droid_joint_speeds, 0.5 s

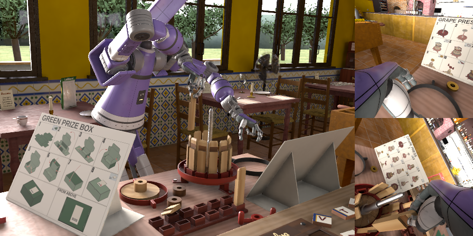R joints 142 26 -106 133 74 -91 90, 393 -65 381, 6 -35 -94, 99 16 0, 2, tips 15 39 124, 22 56 125, 5 55 125, -10 35 63. L joints 66 74 -81 106 13 -28 121, 502 298 133, 29 -50 -82, -87 -50 0, 68, tips 15 -5 125, 24 -88 125, 6 -88 125, -10 -41 65. Torso joints 476. Base. Camera 1192 -1328 616, -56 80 -22, 82 58 3

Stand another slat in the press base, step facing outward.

[-0.40, -0.29, -0.40, 0.04, -0.58, 0.05, 0.48, 1.00, 0.000, 0.000, 0.000, 0.000, 0.000, 0.000, 0.000, 0.000, 0.000, 0.000, 0.000, 0.000, 0.01, 0.01, 0.00, 0.01, 0.00, 0.00, 0.00, 0.29, 0.000, 0.000, 0.000, 0.000, 0.000, 0.000, 0.000, 0.000, 0.000, 0.000, 0.000, 0.000, -0.002, 0.000, 0.000, 0.000]
